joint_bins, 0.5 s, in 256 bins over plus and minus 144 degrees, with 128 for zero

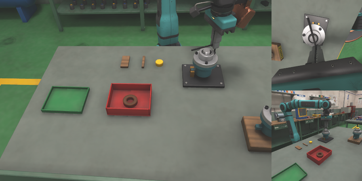R joints -24 -16 110 1 85 -93, 458 176 144, 0 1 -100, -90 -44 0, 4. Camera 1178 55 662, -67 -16 -73, -16 98 -7

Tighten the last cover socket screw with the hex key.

128 128 128 128 128 97 1
